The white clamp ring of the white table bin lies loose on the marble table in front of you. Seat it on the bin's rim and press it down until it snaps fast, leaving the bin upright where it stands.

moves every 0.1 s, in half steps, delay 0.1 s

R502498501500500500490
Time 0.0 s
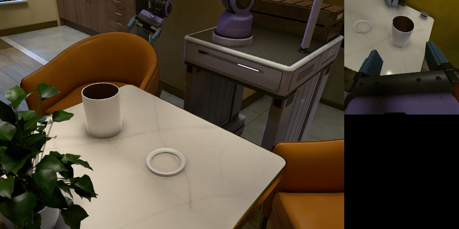C532 R473584525463537415410465525094e509464580

R507500489
R514504473502502499488
R522512450505502495500
R527516431508504492491
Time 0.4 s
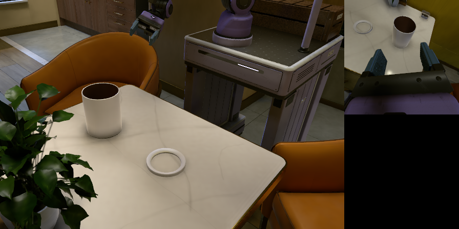C532 R474585521462539416409466525074e510464578

R532522418511506489500
R535524414514506487490
R536526412516506486500
R536528412516508486490
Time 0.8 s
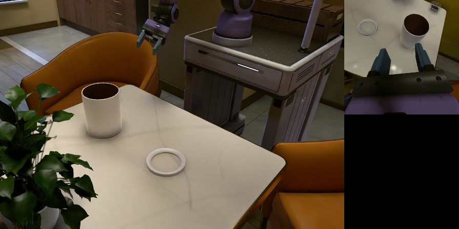C532 R481591502463550421408472526055e513465565

R534528420516508486500
R527524437514506487500
R525520447511506489500e530508444
R523520446511506489491e554506423
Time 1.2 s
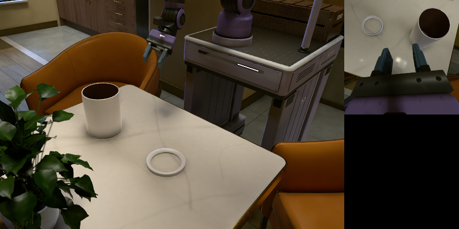C532 R487597486465562430406479528045e518467551

R524522442513506489500e567510412
R526524441513506489500e565514418
R528528435516506488500e560520423
R530532425517508484500e553528427
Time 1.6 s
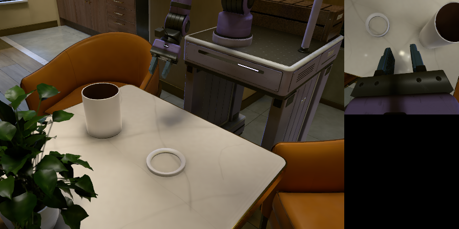C532 R493603473468572438406484530036e531469534

R534538418519510482500e548534428
R534540418519508482500e539540434
R537542417517508484500e524544440
R534542420516508486500e505546452
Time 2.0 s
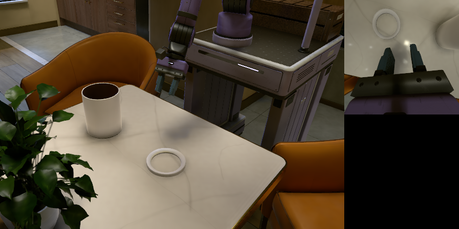C532 R500612454475584451406492534036e541476518

R534544420516506486500e489552458
R533544422514506487500
R531546423511506489500
R531550423509506490500e455570467
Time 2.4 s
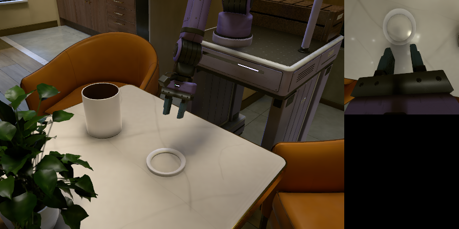C532 R508623436482591463408498538036e539488509

R529548429506504493500
R525546438
R519536453
R513526468
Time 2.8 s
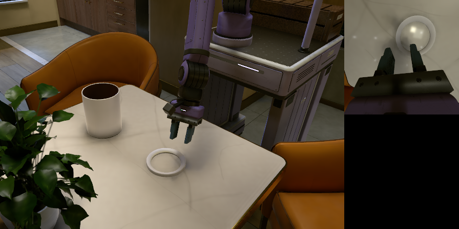C532 R514634421485593467409500540036e533502501

R507514483
hold
hold
hold
hold
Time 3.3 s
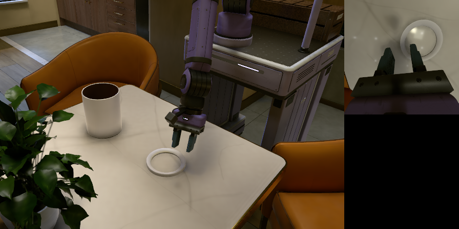C532 R515637418485593467409500540036e534507498

hold
hold
R501496502
hold
R501496502
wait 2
R501512498
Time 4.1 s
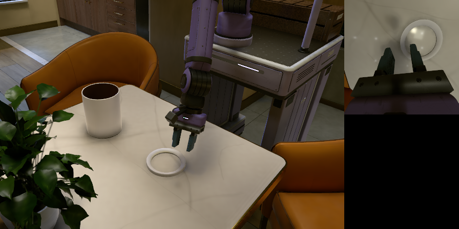C532 R515636418485593467409500540036e534507498

R497530495
R495550495
R497562495
R499556496
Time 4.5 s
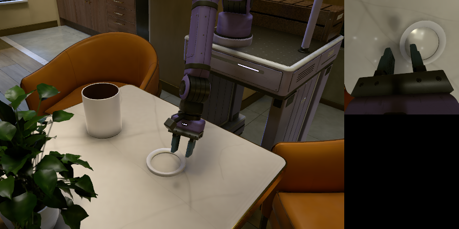C532 R514643417485593467409500541036e533513495

R501542498
R500528500
R501518502
R501508502
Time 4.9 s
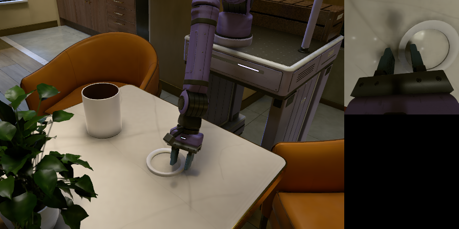C532 R514654416485593467409500541036e534521492

R501506502
hold
hold
hold
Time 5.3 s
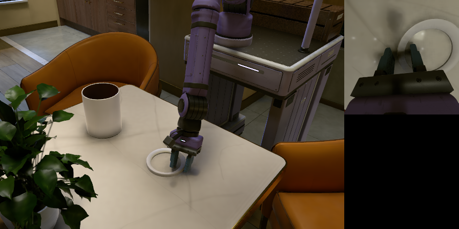C532 R514655417485593467409500541036e534523491

R500498500500500500464
hold
hold
hold
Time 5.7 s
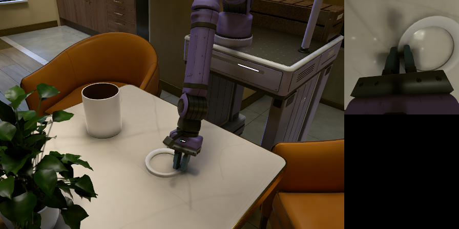C532 R514655416485593467409500541014e534523491

R501488502
R501470502
R497448505
R491430510
